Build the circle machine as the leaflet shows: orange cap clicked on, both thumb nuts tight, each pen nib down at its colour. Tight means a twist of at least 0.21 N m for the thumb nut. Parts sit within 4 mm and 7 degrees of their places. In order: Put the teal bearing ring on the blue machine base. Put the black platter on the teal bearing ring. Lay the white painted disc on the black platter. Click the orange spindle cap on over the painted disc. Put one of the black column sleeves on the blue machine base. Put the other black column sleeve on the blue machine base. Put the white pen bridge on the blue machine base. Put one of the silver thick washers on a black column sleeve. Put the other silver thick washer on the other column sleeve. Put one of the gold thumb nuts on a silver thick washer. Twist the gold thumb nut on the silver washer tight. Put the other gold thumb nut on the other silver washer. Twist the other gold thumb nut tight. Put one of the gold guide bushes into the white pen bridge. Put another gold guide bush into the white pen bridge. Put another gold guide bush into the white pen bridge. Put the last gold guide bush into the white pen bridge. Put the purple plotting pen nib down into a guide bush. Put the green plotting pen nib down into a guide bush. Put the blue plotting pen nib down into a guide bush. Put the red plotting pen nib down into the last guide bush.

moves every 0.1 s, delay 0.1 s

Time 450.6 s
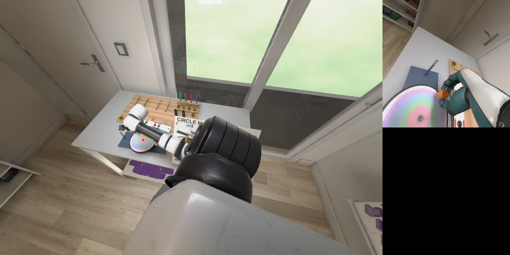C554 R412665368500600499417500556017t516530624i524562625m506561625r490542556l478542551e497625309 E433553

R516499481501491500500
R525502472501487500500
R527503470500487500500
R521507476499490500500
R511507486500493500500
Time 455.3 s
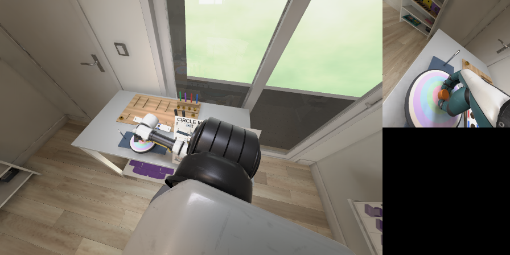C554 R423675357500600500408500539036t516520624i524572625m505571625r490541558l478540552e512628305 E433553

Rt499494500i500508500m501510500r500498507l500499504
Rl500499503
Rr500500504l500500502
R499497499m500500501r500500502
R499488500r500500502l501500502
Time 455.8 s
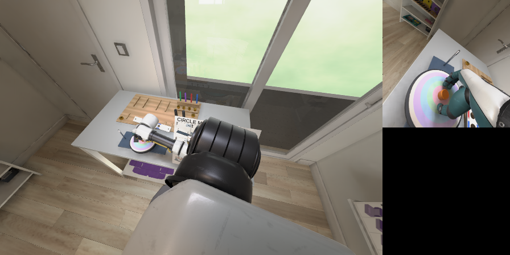C554 R422674357500600500408500539045t515517624i524576625m506577625r490541564l478540557e512628305 E433553

R498478502501498500500r500500502
R493471513501494500500l500500502
R488471526500489500500r500500501l500500502
R484471538500484500500
R484472545500482500500
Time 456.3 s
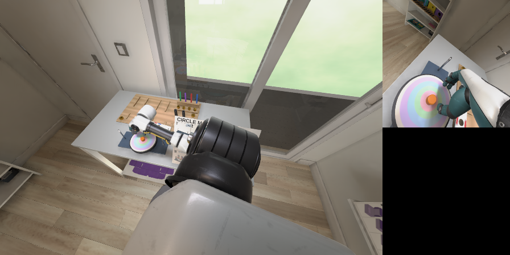C554 R419663366500600500404500526045t515517624i524576625m506577626r490540566l478539560e507623316 E433553

R487472550500481500500
R494474552500482500500
R509479551500486500500
R523485547500490500500
R537493541
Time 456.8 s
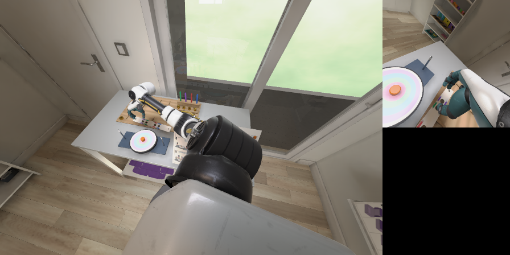C554 R419654389501600500400501501045t515517624i524576625m506577626r490540566l478539560e497606333 E433553

R545498535501500500500
R551502528501504500500
R554504524500506500500
R555505521500507500500
R555506519500508500500
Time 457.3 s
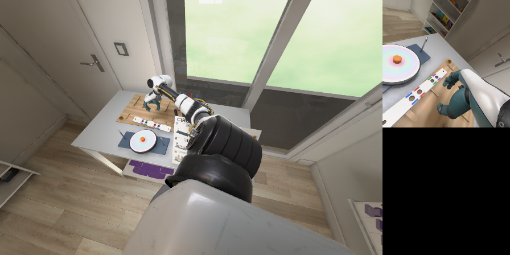C554 R442655404500600500400500506045t515517624i524576625m506577626r490540566l478539560e513599340 E433553

R555507518500509500500
R555507517500509500500
R551506516500509500500
R545506513500508500500
R531508509
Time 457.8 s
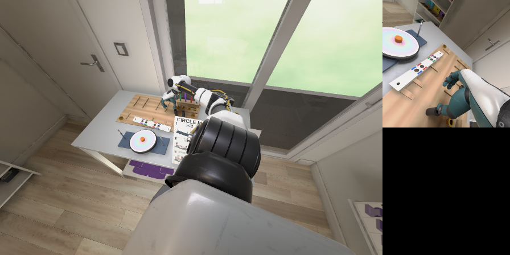C554 R468659413500600500402500521045t515517624i524576625m506577626r490540566l478539560e531590344 E433553

R516510504500503500500
R505508500
hold
hold
hold
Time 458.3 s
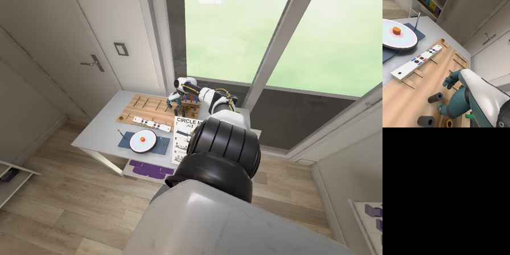C554 R471663414500600500403500522045t515517624i524576625m506577626r490540566l478539560e532591343 E433553

hold
hold
hold
R500497497
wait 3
R500504498m500499500
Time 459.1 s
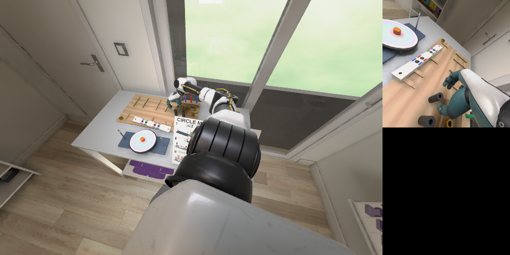C554 R471662414500600500403500522045t515517624i524576625m506577626r490540566l478539560e532590343 E433553

R501511497t500505500i499497500m500497499r500500499l500500499
R501517497t500503500i500498500m500498500r500499500l501500500
R500517498501500500500t500506499i500497499m500497499r500500499l500500499
R499514498t500499500i501500500m500499500r500500501l501500500
R500509498t500499500i500501500m500501500
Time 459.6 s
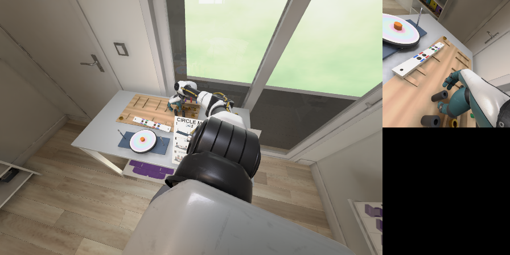C554 R471670414500600500403500522037t515521624i524573625m506573625r490540566l479539559e528595342 E433553

R500504498m500501501
hold
R500498498
hold
hold
Rt500511500i500489500m500487499
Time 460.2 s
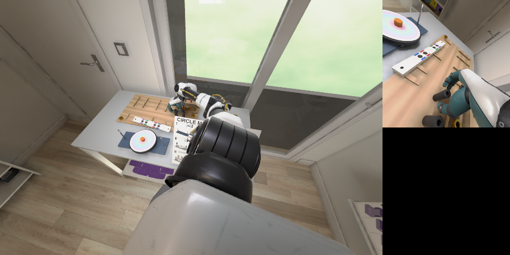C554 R471671414500600500403500522040t515520624i524575625m506575626r490540566l479539559e527596341 E433553

hold
Rt500511500i500488500m500487499
Rt500509500i500495500m500495500
Rt500498500i500495500m500501500
Rt500502499i499498499m500498499r500500499
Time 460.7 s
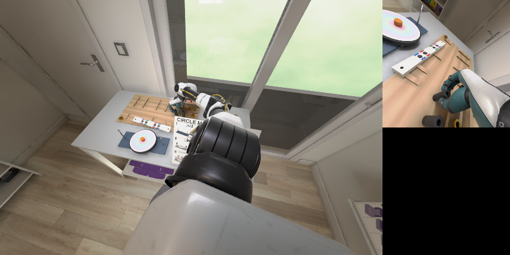C554 R471671414500600500403500522017t515529625i524561626m506562625r490540566l479539559e527596341 E433553

Rt501512496i499494498m500492497r500500497l500500498
Rt502519494i499493497m499491496
R499492498t502517495i499493498m499492497r500500497l500500497
R498482498500499500500t501517495i499492498m499492497r500500497
R490475494500496500500r500500497l501501498
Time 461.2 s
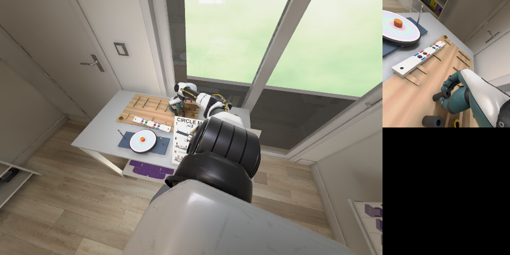C554 R471669413500600500402500522014t515532624i524561625m506561625r490540563l479539556e528595342 E433553

R478476486500491500500t501516495m500491497r500500497l501501498
R463478479500486500500i498492497m500491496r500500497l500501498
R454478476500483500500
R450478475500483500500r500501497l500500498
R450479475500484500500
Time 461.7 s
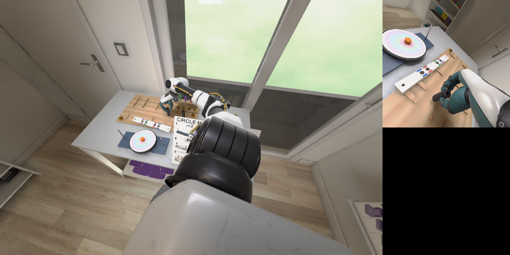C554 R454659405500600500400500500013t515532624i524560625m506560625r490540559l479540553e522596342 E433553

R450479474500487500500l500501498
R451478474500489500500
R452478473500492500500r500501499l500501499
R452478473
R452479471500500500500
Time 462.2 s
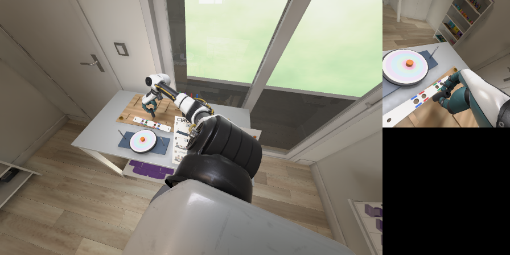C554 R431650393500600500401500484013t515532624i524560625m506560625r490542557l478542551e506601339 E433553

R452480469500504500500r499501499
R453482467500508500500
R455484466500512500500
R455485464500515500500
R455487462501517500500
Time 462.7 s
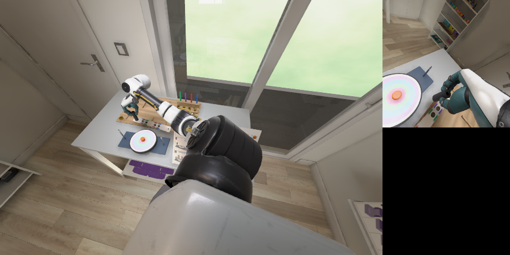C554 R409642378500600500400500498013t515532624i524560625m506560625r490542556l478542551e491608329 E433553

R457490461501517500500
R459492462500515500500
R467495469500512500500t501519493i499491497m500490495r500501500
R477499478500508500500t501517494i499493497m500491496
R488502487501504500500t501516495i499493498
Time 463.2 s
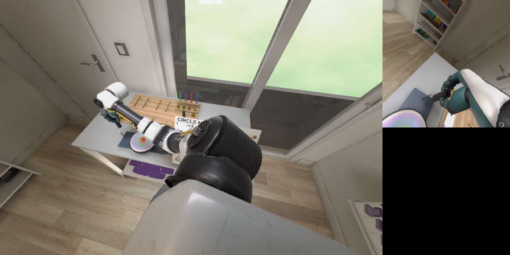C554 R391640363500600500402500522013t515532624i524560625m506560625r490543556l478542551e476613314 E433553

R496503494
R500503498
R501502499
R501501499
hold
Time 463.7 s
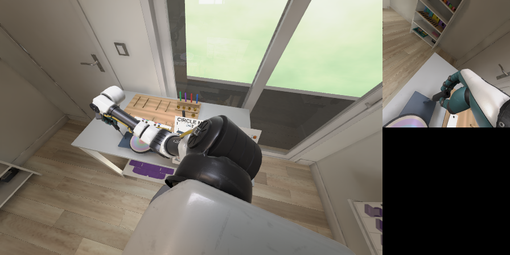C554 R390642362500600500402500522013t515531624i524560625m506560625r490543556l478542551e474613312 E433553

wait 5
R500499498
hold
hold
R501498499
hold
hold
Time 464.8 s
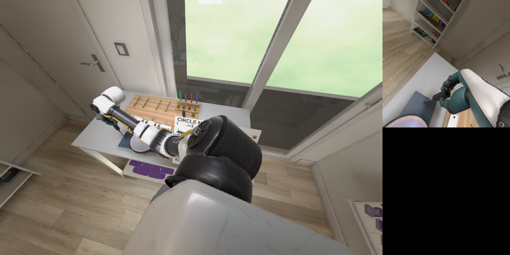C554 R390642362500600500402500522013t515531624i524560625m506560625r490543556l478542551e475614312 E433553

R501498499
hold
R501498499
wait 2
R501499499
R501501498500501500500
R500503498
R500504498
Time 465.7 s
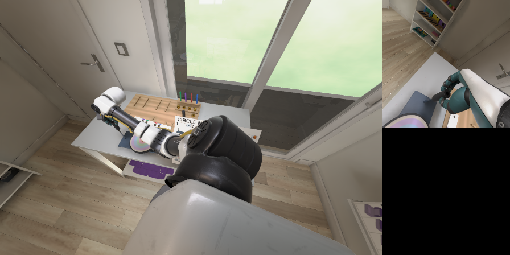C554 R390643362501600500403500523013t515531624i524560625m506560625r490543556l478542551e475614312 E433553

R500504499
hold
R500500498
hold
hold
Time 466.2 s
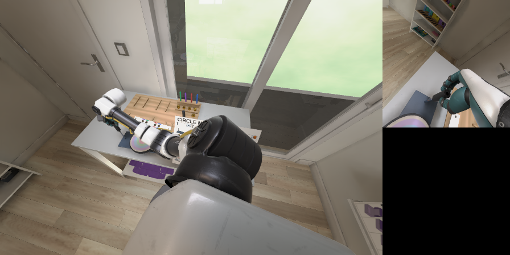C554 R390645362501600500403500523013t515531624i524560625m506560625r490543556l478542551e475614311 E433553

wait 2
R501509499
R501520499
R502529499
R501530499
R501531499
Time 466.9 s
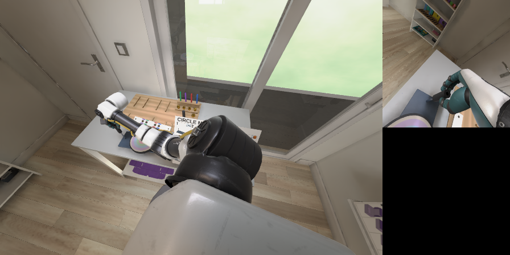C554 R390654362501600500403501523013t515531624i524560625m506560625r490543556l478542551e476615310 E433553

R501531498
R501528498
R501525499
R501517499
R501510499t502516495
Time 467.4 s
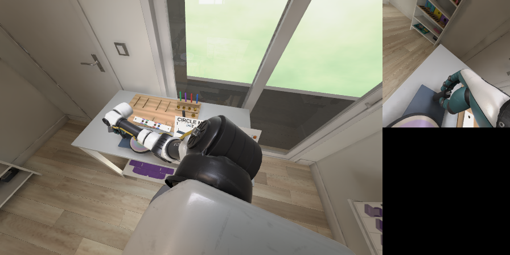C554 R390668362501600500403501523013t515531624i524560625m506560625r490543556l478542551e476616308 E433553

R501504499
hold
hold
hold
R501497499t501508498i499496499m500495498
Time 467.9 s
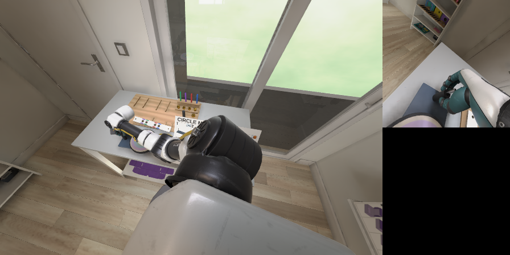C554 R390670362500600500403500523013t516531624i524560625m506560625r490543556l478542551e475616308 E433553

R501494499t499500500i500499500m500499500
R501485499t500498500i500502500m500502500
R501474499t500496500i500504500m500504500
R501464500500499500500t500490500i500512500m500511500r500499502l500499501
R503458503500497500500t500489500i500513500m500513500r500500504l500498504
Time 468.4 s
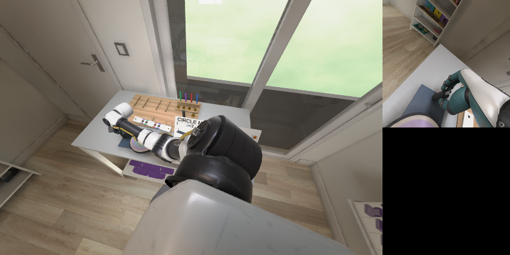C554 R390660363500600500402500522029t516524624i524569626m507568625r490542557l478541552e476616309 E433553

R508455514500492500500t499493500i499509500m500509500r500499504l500499503
R515455526500487500500r500497504l501499505
R525465536500484500500r500498504l501499504
R535478540499483500500r500499505l501499504
R543490540499485500500
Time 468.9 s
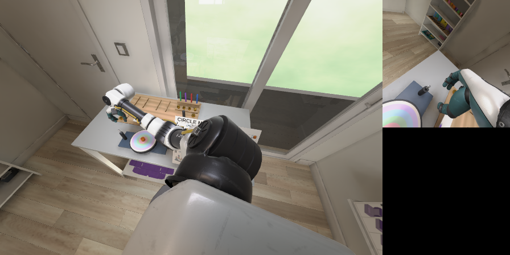C554 R401645377500600500400500500040t515519624i523574626m507574625r490540564l479539559e481609324 E433553

R548496537499487500500
R552501532500491500500r500500501
R554504527500494500500
R556506523
R556507521
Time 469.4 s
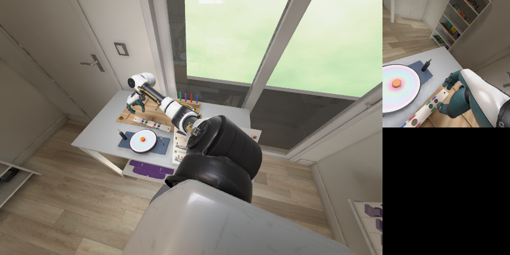C554 R426647392500600500401500488040t515519624i523574626m507574625r490540566l479539559e499603337 E433553

R558508518500502500500
R558508517499504500500
R559509515499505500500
R559509514500505500500
R559510514500505500500
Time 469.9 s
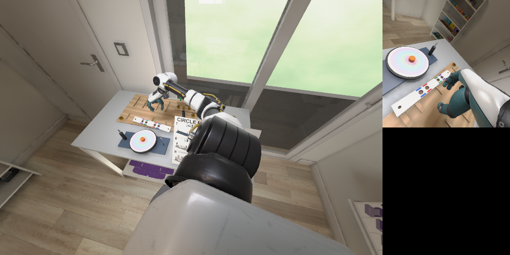C554 R450651399500600500400500493040t515519624i523574626m507574625r490540566l479539559e526594343 E433553

R558510514500506500500
R558510515500507500500
R557511515500506500500
R553511515500505500500
R547511514499504500500
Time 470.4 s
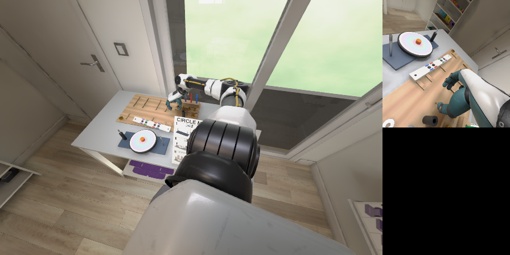C554 R480658408500600500400500504040t515519624i523574626m507574625r490540566l479539559e541578346 E433553

R532511510
R517512504500501500500
R505508500
R501503498
hold
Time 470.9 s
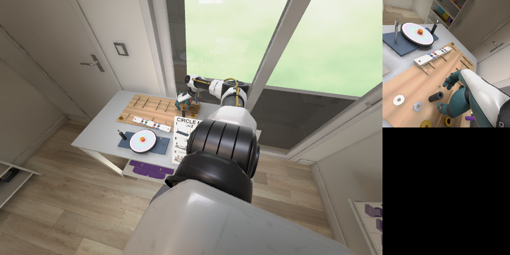C554 R486662411500600500400500505040t515519624i523574626m507574625r490540566l479539559e540580345 E433553

hold
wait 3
R499498497
R498497497
hold
hold
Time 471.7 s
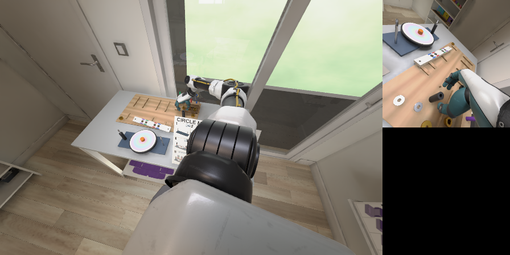C554 R486662410500600500400500505040t515519624i523574626m507574625r490540566l479539559e540580345 E433553

hold
R499505498
R499511498
R499516498
R499516499
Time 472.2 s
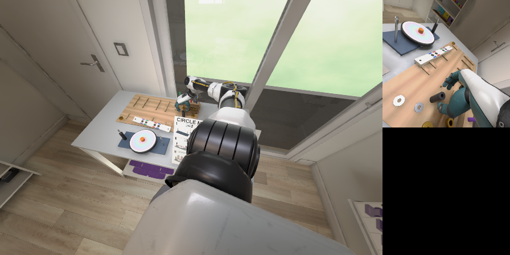C554 R486667410500600499400500505040t515519624i523574626m507574625r490540566l479539559e538585344 E433553

R499514498
R499509498
R500503498
hold
hold
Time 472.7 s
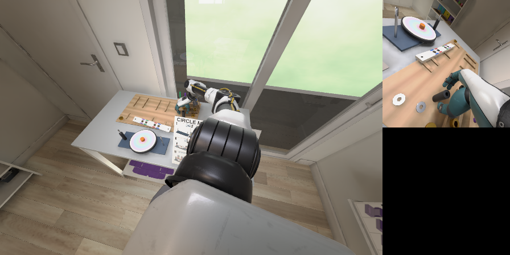C554 R486671410500600500400500505040t515519624i523574626m507574625r490540566l479539559e534590343 E433553

hold
Rt500512500i500487500m500488500
hold
R500498498t500512500i500486500m500487500
Rt500504500m500494500
Rt500499500i500498500m500499500
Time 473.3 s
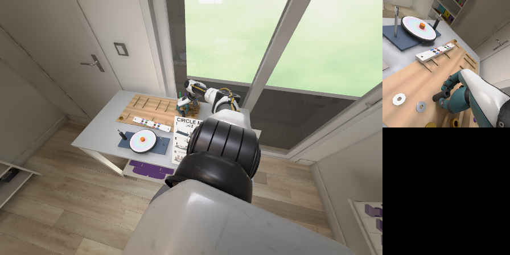C554 R486671410500600500400500505016t515530625i524561626m507561626r490540566l479539559e534590343 E433553

Rt501509497i499495498m499497498r500500499l500500499
Rt502519493i498491496m499493496r500500497l500500498
Rt503525491i498488495m499490495l501500497
R499492498r500500497
R499482499500501500500i498485495m500489495r500500497l501501497
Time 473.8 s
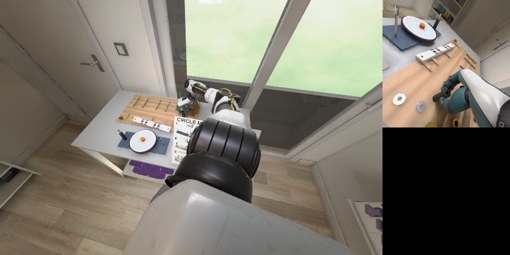C554 R486670410500600499400500505012t515533624i524560626m506560625r490540562l479539556e534589343 E433553

R489474503501505500500
R473473508500510500500i497486495r500500497l500500498
R457475512500514500500t502523491r500501497l500500498
R448477513500516500500
R443479510501515500500
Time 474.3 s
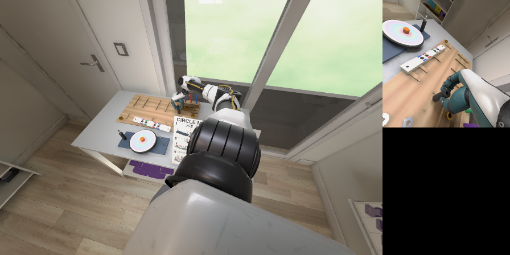C554 R472660415500600499402500521012t515533624i524560626m506560625r490541558l479540553e532589344 E433553

R441480507501515500500t503522492i497487495r500501498l500501498
R441481503500514500500
R441481499500514500500
R442481493501514500500t502521492m499490496r500501499l500501499
R443482487501515500500
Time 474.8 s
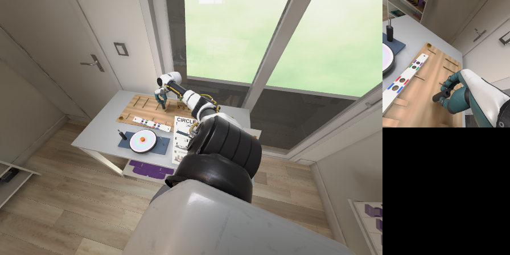C554 R445652417500600499410500544012t515533624i524560626m506560625r490542556l478541551e511599341 E433553

R446482479501516500500
R450483470501517500500
R460484460501517499500
R471486452500518500500t502520493i497488495m500491496r499501500
R486487445500518500500
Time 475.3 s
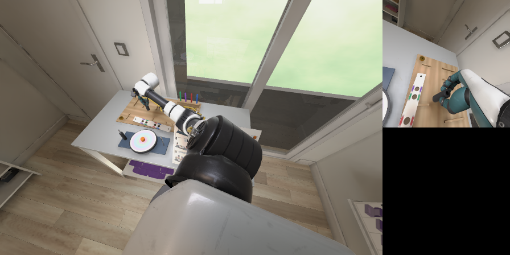C554 R422644400500600500428500569012t515533624i524560625m506559625r490543556l478542551e498609331 E433553

R500489442500517500500
R513490441500515500500
R523493443500514500500
R530494446499513499500t501521492i498487495
R535494449499513499500
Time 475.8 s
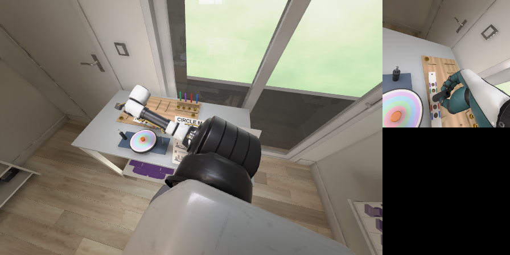C554 R429641376499600501445499584012t515533624i524560625m506559625r490543556l478542551e508621318 E433553

R539495453499512499500
R542496455499511499500
R544496458499511499500
R544497461499511499500
R538500468499510499500
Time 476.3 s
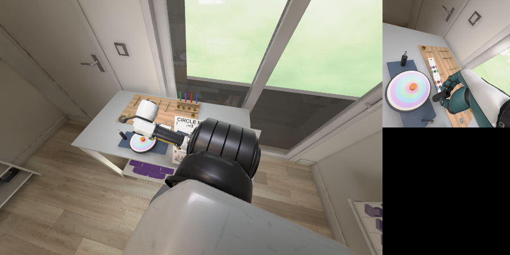C554 R448639355499600501463499593011t515533624i525559625m506560625r490543556l478542551e526626308 E433553

R527503478499508499500
R515505488499505499500
R505505495
R500504499
R499503499500500499500
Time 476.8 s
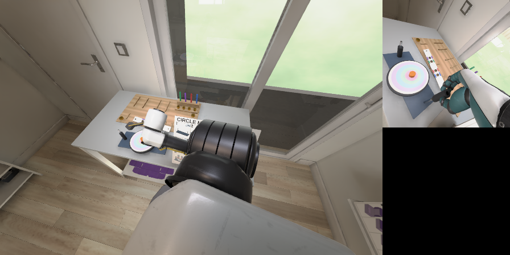C554 R456641350499600500471500596011t515533624i525559625m506560625r490543556l478542551e532626303 E433553

R499502499
hold
hold
hold
R499499499i497486495
hold
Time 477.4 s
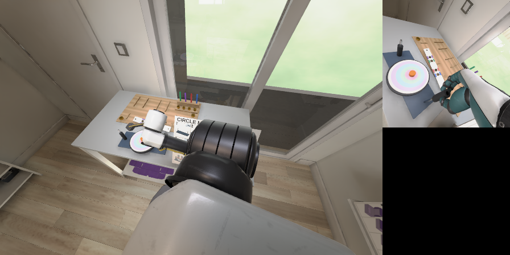C554 R456642350500600500471500596011t515533624i525559625m506560625r490543556l478542551e532627302 E433553

hold
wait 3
R498500499
R498500500
Rt502520493
hold
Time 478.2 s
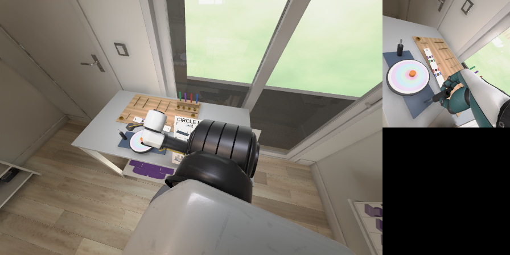C554 R456642350500600500471500596011t515533624i525559625m506559625r490543556l478542551e532627302 E433553

hold
R499499499
R499501500
R498503501t502519493i496487495m500492496
R498505500
R499505499
